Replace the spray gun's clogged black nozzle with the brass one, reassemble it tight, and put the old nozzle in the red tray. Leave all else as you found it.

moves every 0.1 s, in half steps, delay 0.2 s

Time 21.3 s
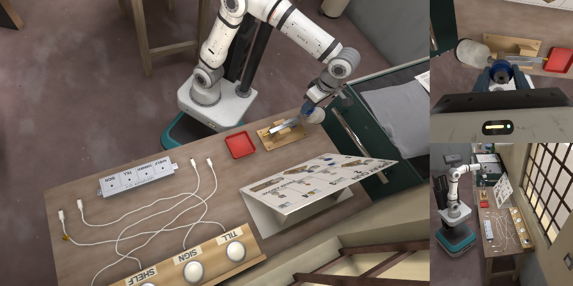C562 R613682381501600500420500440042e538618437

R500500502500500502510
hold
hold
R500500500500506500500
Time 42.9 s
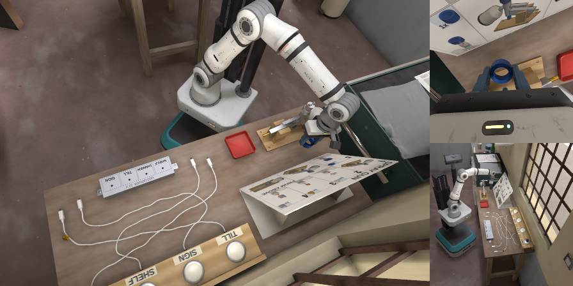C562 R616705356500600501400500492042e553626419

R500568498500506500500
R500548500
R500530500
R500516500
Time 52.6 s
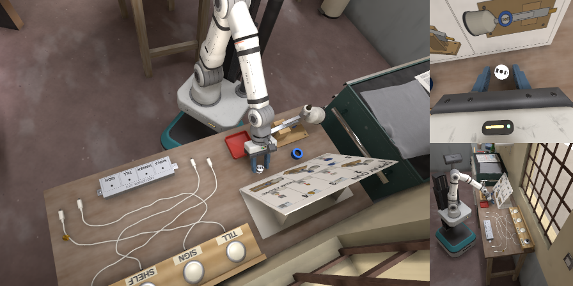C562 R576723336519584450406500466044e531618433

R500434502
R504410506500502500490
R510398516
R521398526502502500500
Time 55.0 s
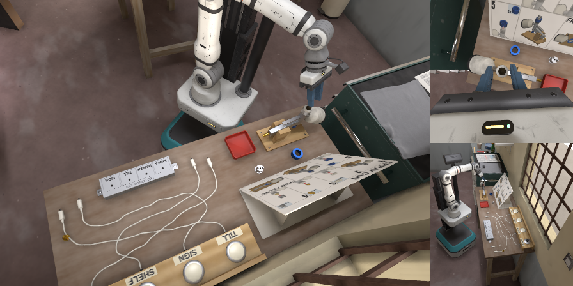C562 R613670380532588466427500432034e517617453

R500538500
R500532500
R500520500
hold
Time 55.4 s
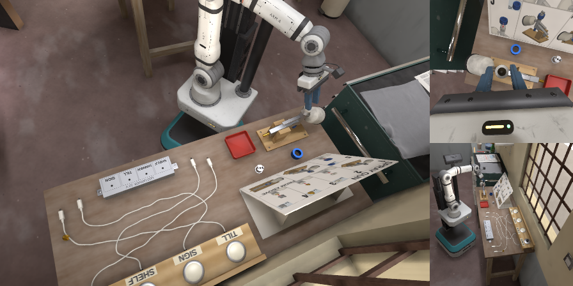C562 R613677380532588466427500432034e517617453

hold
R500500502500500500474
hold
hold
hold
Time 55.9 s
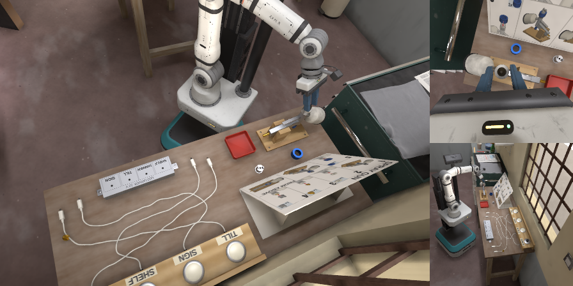C562 R613677381532588466427500432033e517617453

hold
hold
hold
hold
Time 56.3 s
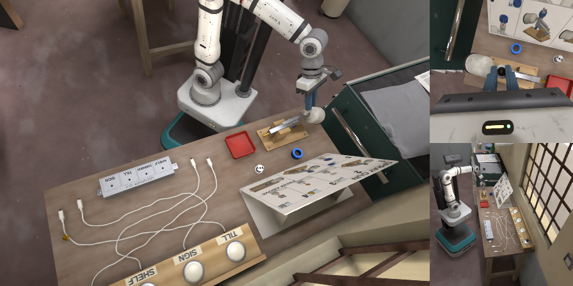C562 R613677381532588466427500432015e517617453

R498482500
R496464498
R486458494
R470468489500502500500
R444492479500508500500
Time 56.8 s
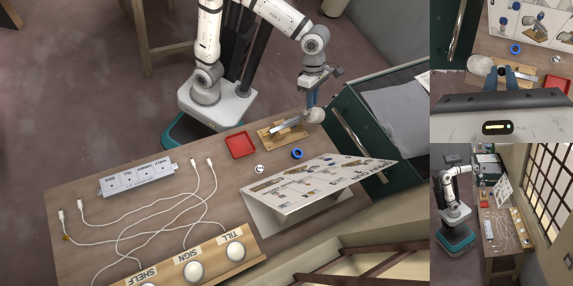C562 R611671380532588466427500432015e517617453

R421520472500514500500
R407544466500522500500
R403556466500528500500
R403564466500532502500
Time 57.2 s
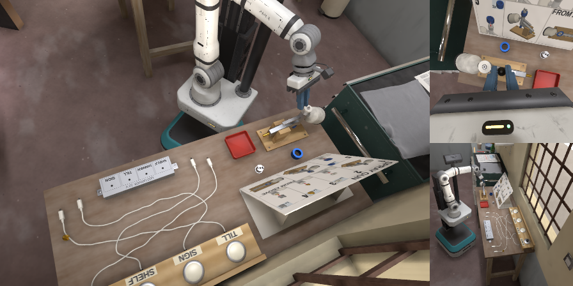C562 R596676374529588463420501441015e512618459

R403568466500534502500
R405570466498536502500
R407570466498536500500
R411574468500534502500
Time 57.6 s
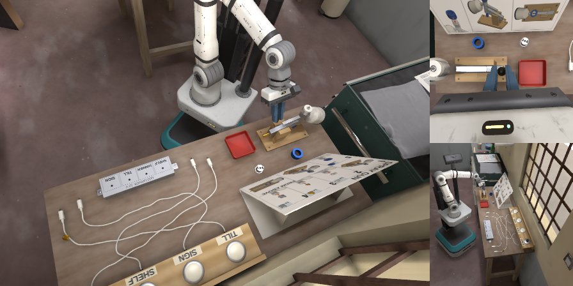C562 R576690367519588457408500461015e511619465

R413578470500530502500
R425582473500524502500
R440580477500516500500
R462566485500508500500
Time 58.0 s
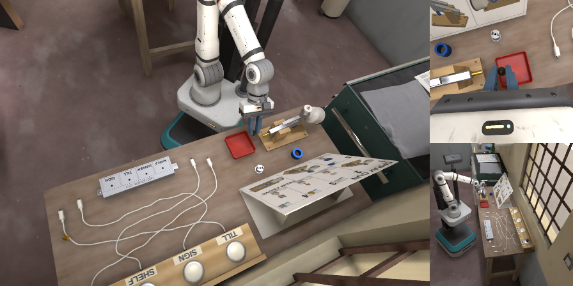C562 R560706361510588454402500480015e515619465

R480546494
R494524498498502502500
hold
R500500500500500500500
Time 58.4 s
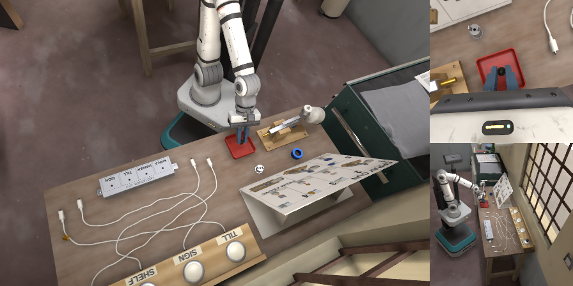C562 R556714360509588454402500482015e518618462

hold
hold
R498514500
R496528502
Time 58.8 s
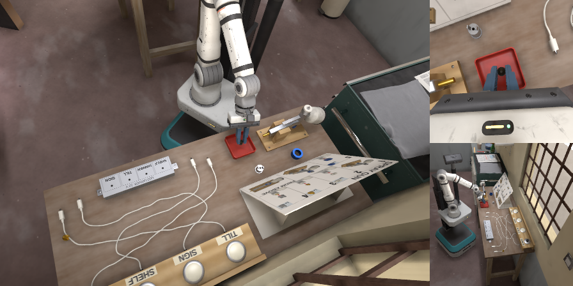C562 R556714359509588454402500482015e518618462

R494538502
R496538500
R498530500
R500520500
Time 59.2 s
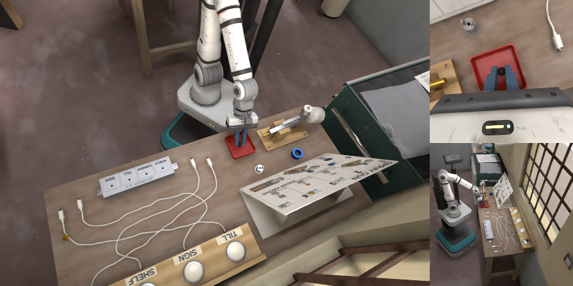C562 R555721360509588454402500482015e519617458

hold
R500504500
hold
hold
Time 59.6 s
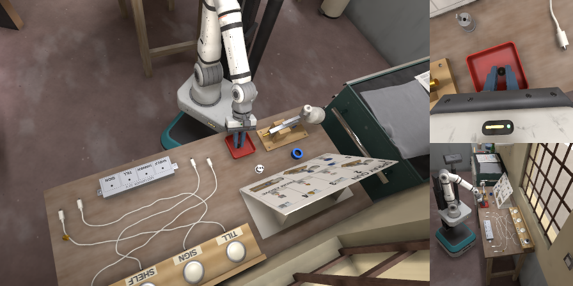C562 R555723360508588453402500482015e520617457

R500500500
hold
hold
hold
R500500500500500500519
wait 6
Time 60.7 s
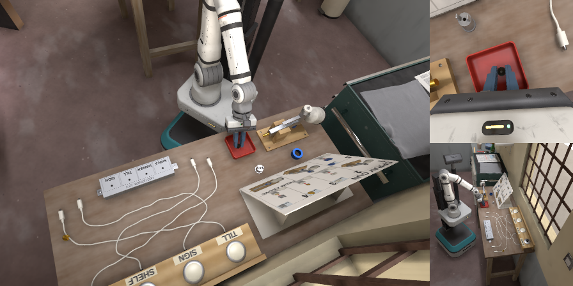C562 R555723360508588454402500482024e520617457

hold
R500494500
R500480500
R496458498
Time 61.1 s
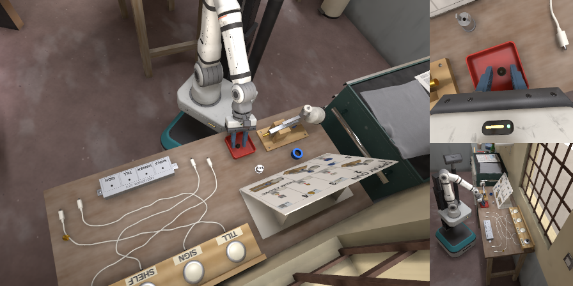C562 R555723360508588454402500482034e520617457

R490432494500502500500
R474418485500506500500
R447422469500510500500
R423436456500516500500
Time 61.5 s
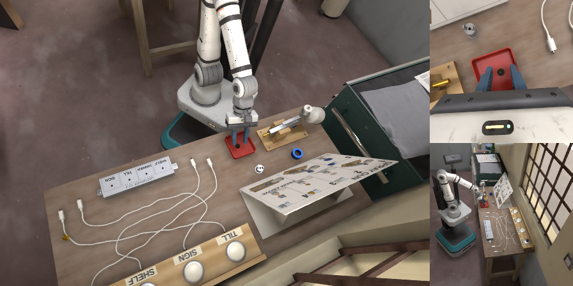C562 R553710358508588453401500484034e518618464

R409454446500522502500
R403470442498526502500
R399482438498530502500
R395488438496536500500
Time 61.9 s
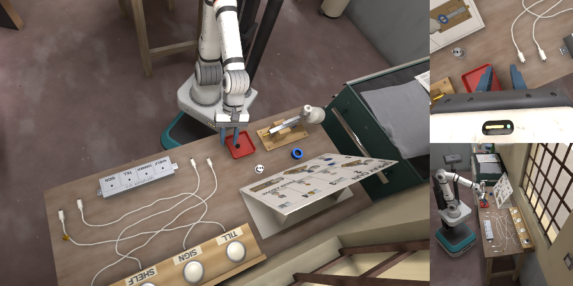C562 R536700348502588453400500497034e521618463

R395494438496538502500
R395500438496538502500
R395502438496540502500
R395506438496540502500
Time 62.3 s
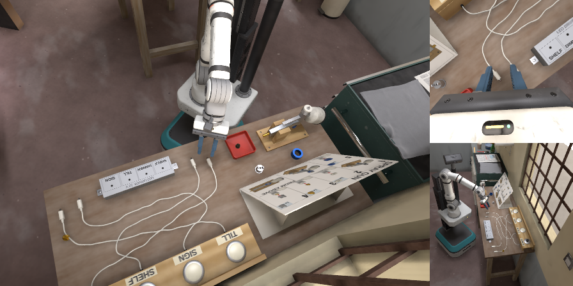C562 R516698335490587452402501522034e524617452

R395508438496538502500
R397510438496534502500
R397510440496532504500
R397512440496528504500
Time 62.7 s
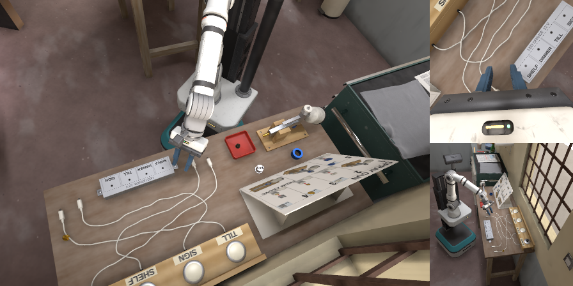C562 R492700321476586455413501549034e522618436

R399514440496526504500
R399514440496522504500
R399514440496516504500
R399516438496512502500
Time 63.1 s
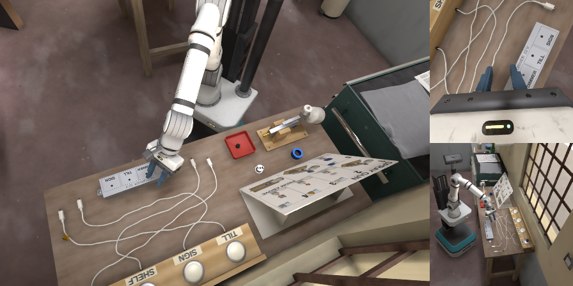C562 R472702309467585458422500563034e516621420

R401516438498510502500
R401516438498508504500
R401516438
R401518438496502504500
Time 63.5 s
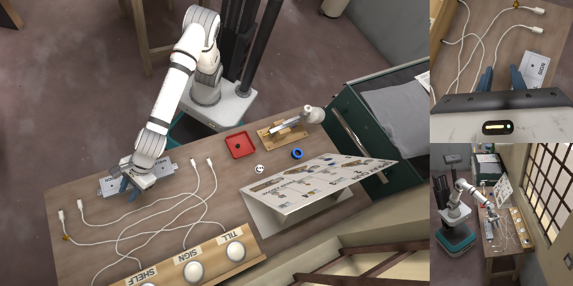C562 R451705296463584460426500567034e507628405

R403520438
R403520440
R403522440498498502500
R405524440
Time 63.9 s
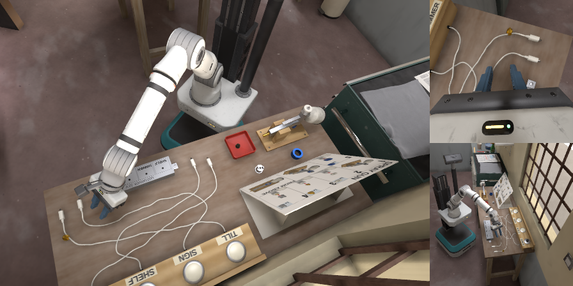C562 R432709284462583459426500568034e496639391

R413526444
R425526453498500502500
R449524467
R472518481
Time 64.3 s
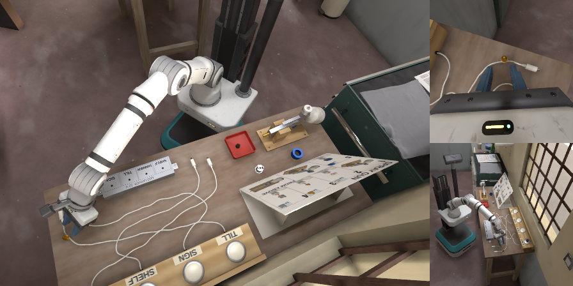C562 R415714273462582458426500567034e485655379

R490510492
hold
hold
hold
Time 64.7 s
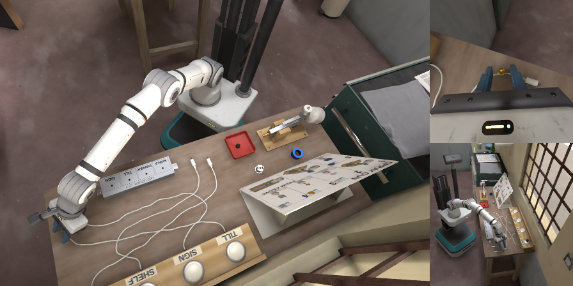C562 R413716272462582458426500567034e482660377

R498516494
R496530490
R496540492
R498532498
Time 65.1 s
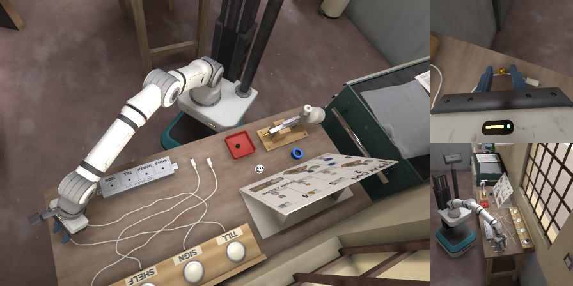C562 R412719271462582458426500567034e482662376

R500520502
R500508500
hold
R500498500500500500474
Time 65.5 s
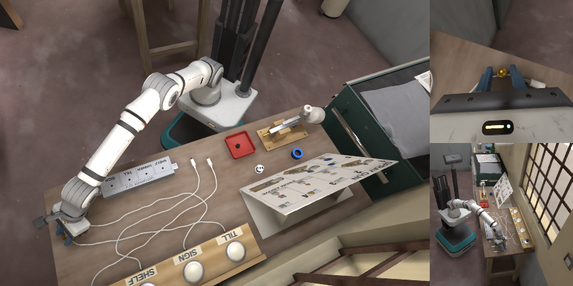C562 R412724270462582458426500567034e481663375

hold
hold
hold
hold
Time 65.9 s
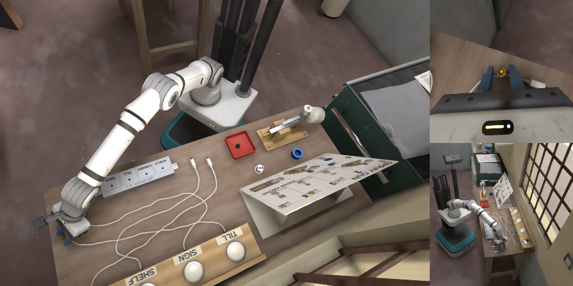C562 R412723270462582458426500567017e481663375

hold
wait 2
R500484500
R504466502
R520450512
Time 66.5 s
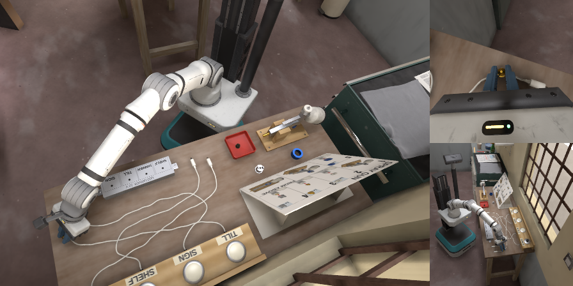C562 R412723270462582458426500567015e481663375

R540442521
R563436535500498500500
R577434542
R585436546500498500500
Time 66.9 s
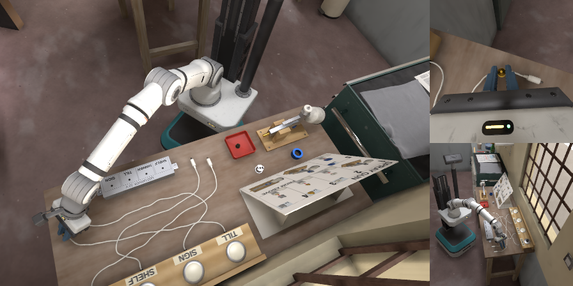C562 R417713273461582457426500567015e487653381

R587440548
R587444548502496498500
R589444548502494498500
R591444548
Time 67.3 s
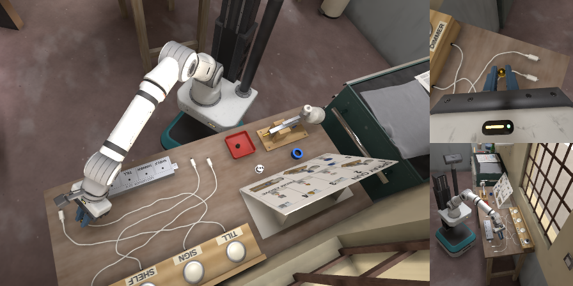C562 R437699284462582456424500565015e498637393

R591444548500494500500
R591446548500494500500
R591448550500492500500
R593448548502490500500
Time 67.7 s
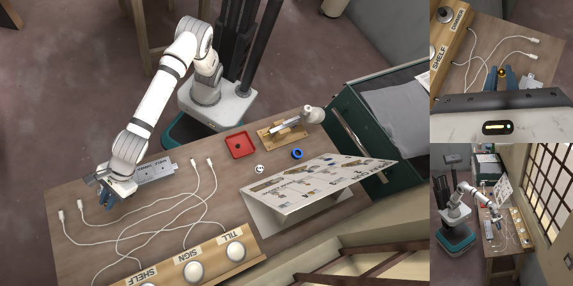C562 R453689293464582455422500563015e508627407

R593446548502490498500
R591448548502488498500
R593448550500488498500
R593448548500486500500
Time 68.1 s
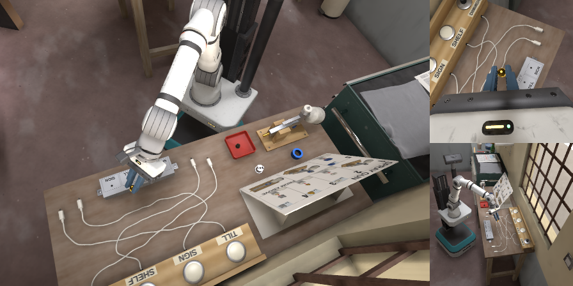C562 R471679303467582453418500558015e517621422

R593448548500484500500
R593450548502482498500
R595450548502480498500
R597450546500478500500
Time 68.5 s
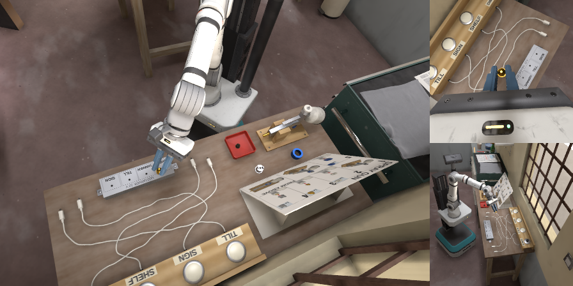C562 R490668313471582450413500549015e522618437

R597450548500476500500
R597450550500474498500
R597450548502472498500
R597452548502472500500
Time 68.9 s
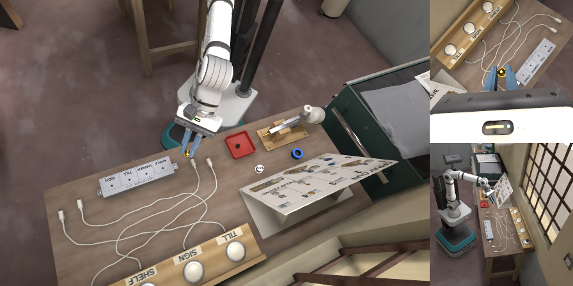C562 R512657325481582445405500533015e524617450

R597452548500470500500
R599454550500468498500
R601456550500466498500
R603460550502466498500
